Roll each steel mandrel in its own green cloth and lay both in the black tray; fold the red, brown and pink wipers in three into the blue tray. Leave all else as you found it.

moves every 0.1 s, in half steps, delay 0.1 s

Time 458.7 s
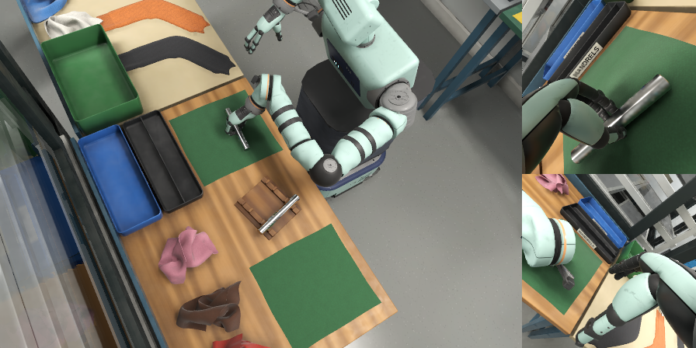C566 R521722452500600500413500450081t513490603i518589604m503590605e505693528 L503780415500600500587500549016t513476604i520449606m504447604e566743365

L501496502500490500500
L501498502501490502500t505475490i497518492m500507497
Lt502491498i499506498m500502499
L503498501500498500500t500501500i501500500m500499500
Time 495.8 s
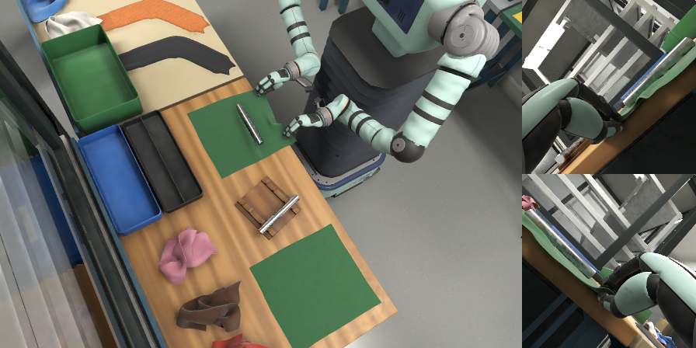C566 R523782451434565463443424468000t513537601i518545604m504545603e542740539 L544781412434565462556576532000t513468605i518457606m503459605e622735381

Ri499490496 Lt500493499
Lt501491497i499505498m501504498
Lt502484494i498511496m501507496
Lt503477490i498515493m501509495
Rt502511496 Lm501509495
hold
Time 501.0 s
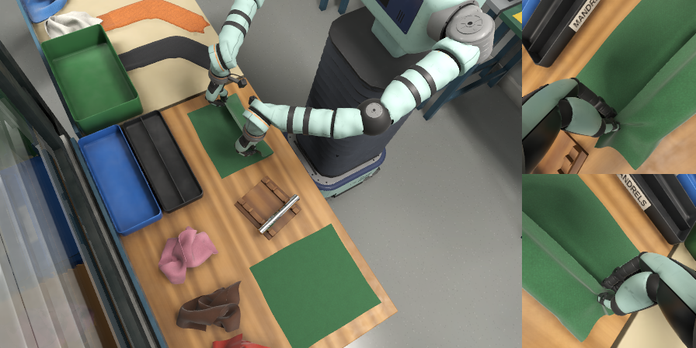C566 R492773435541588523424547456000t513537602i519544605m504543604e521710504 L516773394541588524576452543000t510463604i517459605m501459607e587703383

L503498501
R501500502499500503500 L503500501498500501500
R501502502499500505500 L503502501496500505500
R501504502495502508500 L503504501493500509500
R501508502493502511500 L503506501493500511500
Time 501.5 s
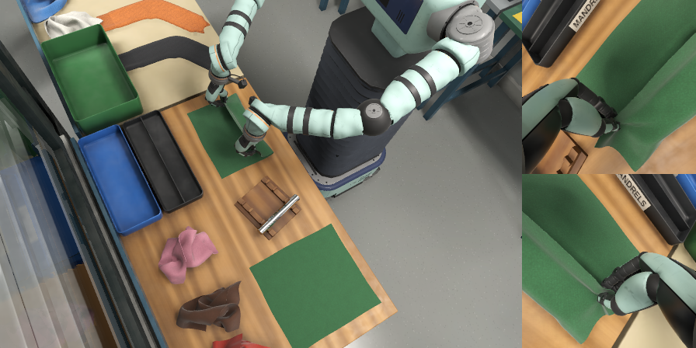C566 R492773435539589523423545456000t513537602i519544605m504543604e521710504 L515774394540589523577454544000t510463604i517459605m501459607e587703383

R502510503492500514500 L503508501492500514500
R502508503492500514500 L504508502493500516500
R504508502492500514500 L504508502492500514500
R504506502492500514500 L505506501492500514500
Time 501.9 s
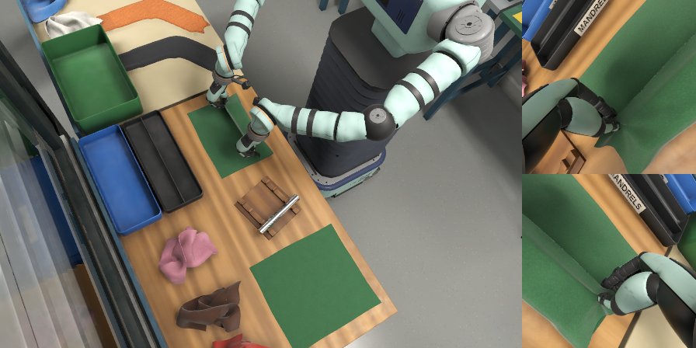C566 R492776435531593518419536454000t513537602i519544605m504543604e521712508 L515776394531593518581464546000t510463604i517459605m501459607e590704380

R505504504493500511500 L505504501493500511500e509500492
R505502504495500508500 L504502502495500508500
hold
L503498501
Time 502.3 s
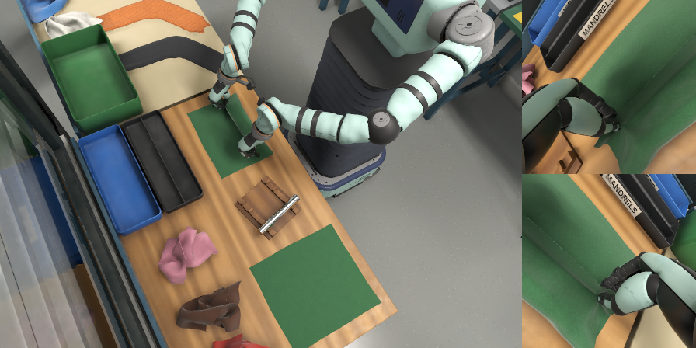C566 R492777435523597513416526453000t512537602i519544605m504543604e521714512 L515778394523596513584474548000t510463604i517459605m501459607e592705378

hold
hold
hold
Rt502511496i498490496 L503496501499502503500t504484493i499511495m503508495
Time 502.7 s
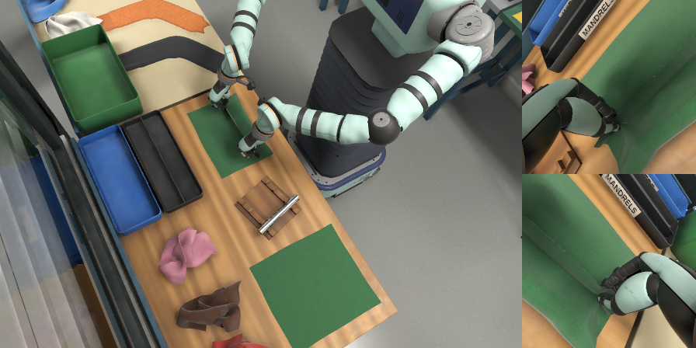C566 R492778435523597513416526453000t512537602i519544605m504543604e521714512 L515778394523596513584474548000t510463604i517459605m501459607e593705378

R501498502499500503500t501503499i499496498m499500499 L502496499t504491497i500506498m502504497
R500498500t501496501i499502500m499504500 L502496499499500503500t502503500i499495500m501494499
R500498500499500503500t501493502i500504500m500505501 L500496500t501501500i498497500m499499498
R499496498498500504500t501490502i500507500m500507501 L497496499498500504500t502507500i498492499m500493498
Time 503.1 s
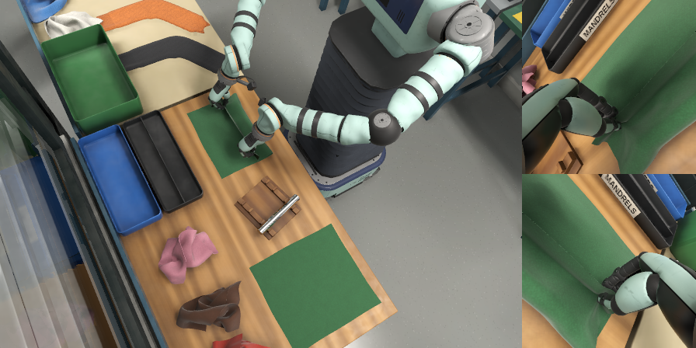C566 R492778435522597513416525452000t512536603i518545605m503545604e521715512 L515778394522597512584475548000t511464604i519458605m504457607e593705377

R497496499496498505500i500505500m500504501 L495496499497500507500t503502500i499494500m500498499
R496496498496500505500t500494500i500506500m500505500 L496496498497500507500t502507500i499489498m500493500
R493496497496500505500t500498500i500502500m500502500 L495494496497500507500t500503500i500496500m500498501
R492496495497500507500t500496500i500504500m500505500 L492494495497500507500t500507500i500494500m500493500
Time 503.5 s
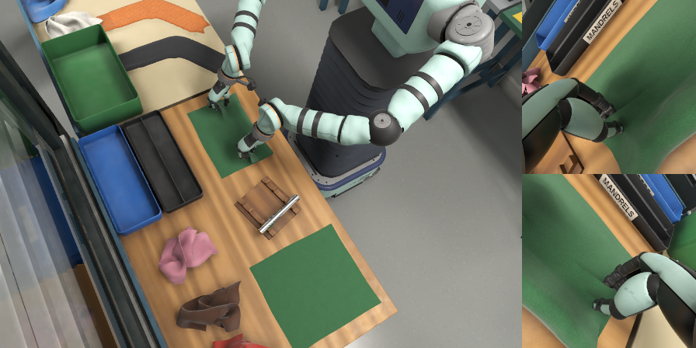C566 R491778434519598511415521452012t513527605i518552605m503551605e521715513 L514778393518598510585479548005t513469605i517451605m504452605e593705377

R492496495497500507500t500497500m500503500 L492496495497500507500t500503500i500498501m500497500
R493494497497500507500t500495500i500505500m500505500 L493496497497500507500t500508500i500493500m500492500
R495492499495500508500t500498500i500502500m500502500 L495494499495500508500t500502500i500498500m500498500
R496490500495500508500t500495500i500504500m500505500 L496490500495500508500t500506500i500494500m500494500
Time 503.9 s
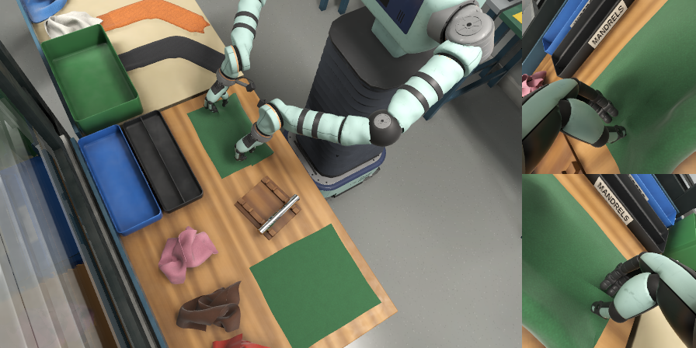C566 R488777433514599508414516451021t513523605i518556605m503556605e521715512 L512777392513599508586484549017t513475605i517445605m503446605e593705377

R497486502495500508500t500497500i500502500m500502500 L498486501495500508500t500502500i500498500m500498500
R496480505494500510500t500495500i500504500m500504500 L497478502494500510500t500506500i500495500m500495500
R495474508493500511500t500498500m500502500 L498472504494500510500t500502500i500499500m500498500
R494470510494500510500t500497500i500504500m500503500 L499470505494500510500t500504500i500496500m500496500
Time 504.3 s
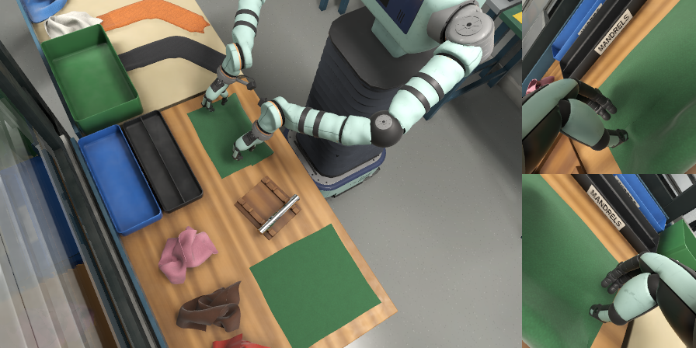C566 R487775433508600505413509451028t513519604i518560605m503560605e520715515 L510775392507600504587492549027t513480605i517441605m503441605e594705376

R495472512495500508500 L499474505493500509500t500502500i500498500m500498500
R498478508497500507500t500498500m500502500 L499478505495500508500t500503500i500497500m500497500
R499484505496500505500e494492506 L499484503
Rt500499500 L503490501m500499500
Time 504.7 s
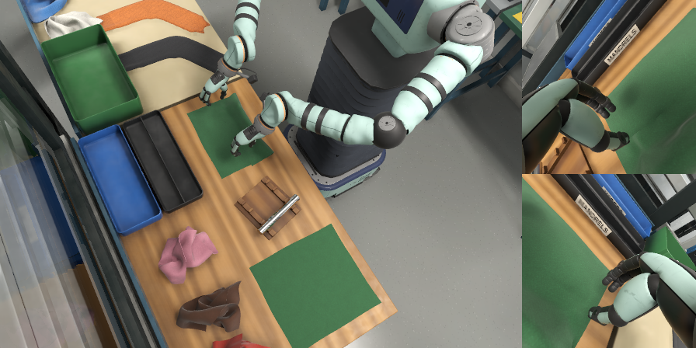C566 R485770435501600501413501450034t513516604i518563605m503563605e519714519 L509770393500600500587500549034t513483605i517437605m503437605e595704375

R501494502
hold
hold
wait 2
R503496501501500502500 Lt504499500i501497500m500499500
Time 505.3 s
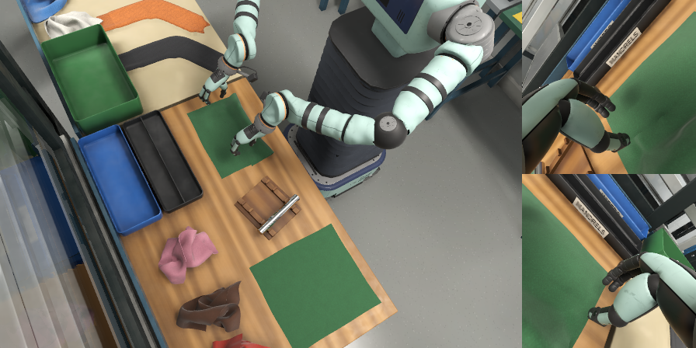C566 R485769435500600500413500450036t512515604i518564605m503563605e518713520 L509769393500600500587500549036t513485605i517436605m503436605e595703374

Lt525486498i501484499m500489502
R503498501500500500500 Lt541468488i503466493m500467500
Lt539452473i504452480m500451491
Lt516446463i504461478m500451480
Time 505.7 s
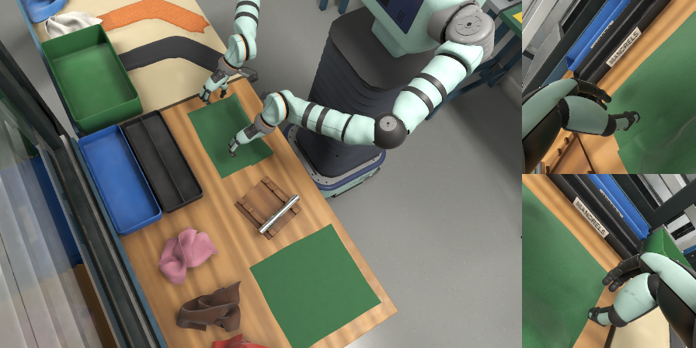C566 R485769435500600500413500450036t512515604i518564605m503563605e519713520 L509769393500600500587500549041t546465600i519411602m503413608e595703374

R501496502 Lt491455467i502480485m500469481
Lt489475481i501493492
Lt494491492i500497496m501494495
Lt496497498
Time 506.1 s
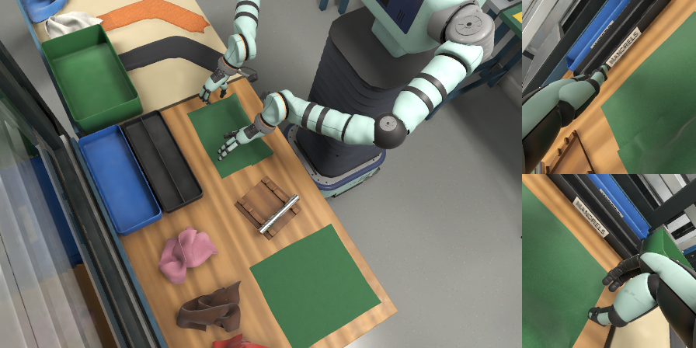C566 R485769435500600500413500450036t512515604i518564605m503563605e519713520 L509769393500600500587500549025t551415563i522381583m503373588e595703374

Lt496498501i500499499m500499499
Lm500499499
Lt498499500m500498498
Lm500498498
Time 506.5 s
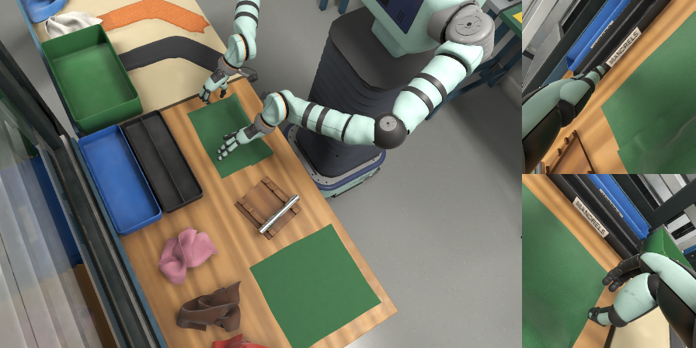C566 R485769435500600500413500450036t512515604i518564605m503563605e518713520 L509769393500600500587500549025t547413563i522380581m504371587e595703374

Lm500499498
R502496503 L503498505499500503500
R501494509 L504498514499498505500m500501500
R499494514 L507498524501498509500m500501501
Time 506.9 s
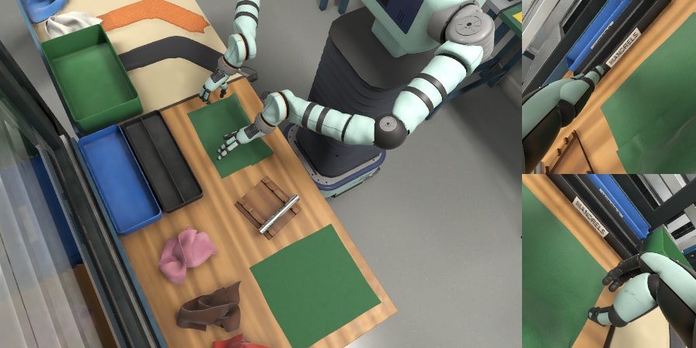C566 R485769436500600500413500450036t512515604i518564605m503563605e518713520 L509769393499600500587501549025t547412562i522380581m504370585e596703374

R498492520 L510500536503498512500e504512502
R496488525 L512506544503496517500e505520504
R495486531 L513510550502494520500
R493486535 L514514555502496522500
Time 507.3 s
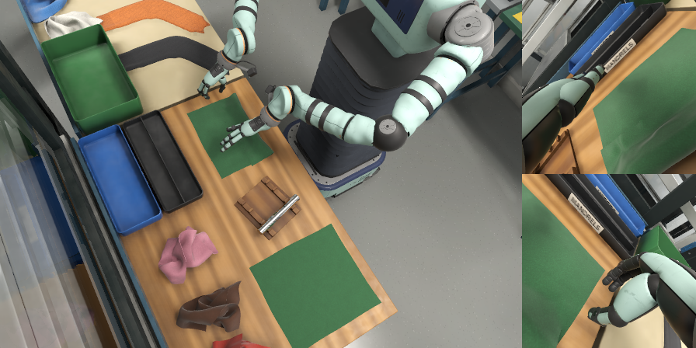C566 R484767440500600500413500450036t512515604i518564605m503563605e518713525 L511770401488599501585509552024t547412562i522380581m504371586e597706374

R493484535 L514516555502496522500
R493484535 L514518552502496522500
R493484535 L514520552502496522500
R494484536 L513522550502498522500
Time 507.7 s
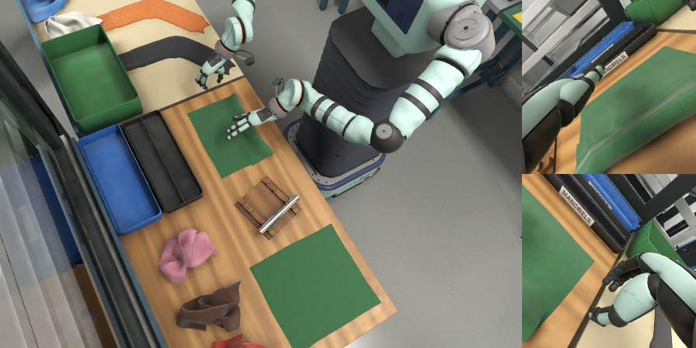C566 R482765448500600500413500450036t512515604i518564605m503564605e517711532 L513774413472596502581523555024t547412562i522380581m504371586e600716378

R494482536 L512524548500498523500e509542532
R494480536 L514528547499498526500e510542536
R495480538 L514532547500498528500
R495480535 L511534542500498523500
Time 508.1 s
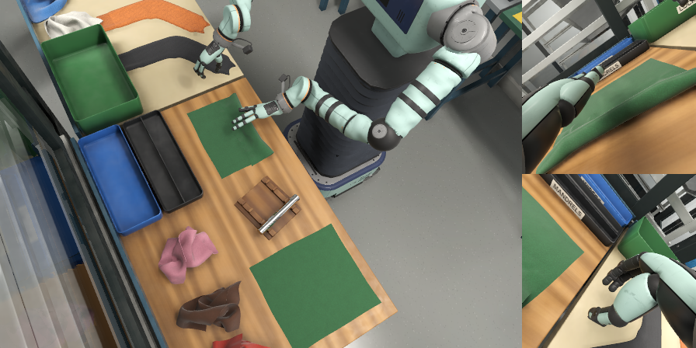C566 R480761456500600500413500450036t512515604i518564605m503564605e516708540 L515780424455589501574537556024t547412562i522380581m504371586e603726385

R495482526 L509534532499500514500
R495488519 L507530517
R499492510 L504524507
R500494504 L504514502501500502500
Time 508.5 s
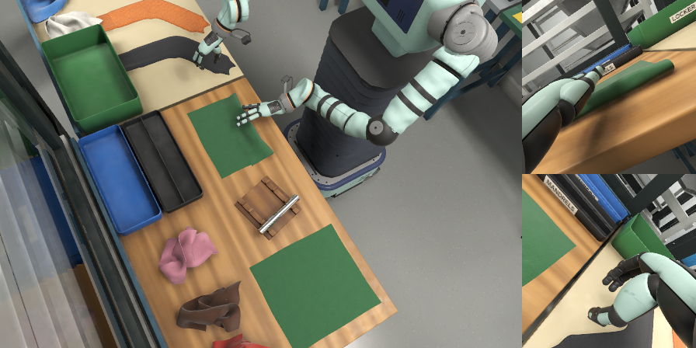C566 R479759462500600500413500450036t512515604i518564605m503564605e516706545 L516788429447585501570543556024t547412562i522380581m504371586e605733392

L503504501
hold
hold
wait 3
L502498496
